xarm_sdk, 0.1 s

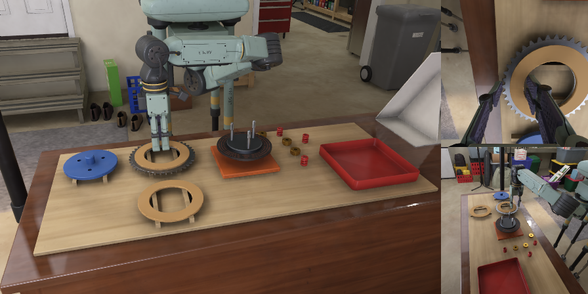R 630 -205 38, 1 0 -100, 100 0 1, 44. Base. Camera 1520 -257 520, -84 21 -50, 24 97 1
arm.set_servo_cartesian([630.4, -204.9, 38.3, 179.6, 0.1, 89.8])
arm.set_gripper_position(312)
base.move(0.0, 0.0, 0.0)

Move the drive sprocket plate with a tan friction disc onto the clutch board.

arm.set_servo_cartesian([630.4, -204.8, 37.3, 180.1, 0.1, 89.8])
arm.set_gripper_position(384)
base.move(0.0, -0.2, 0.0)
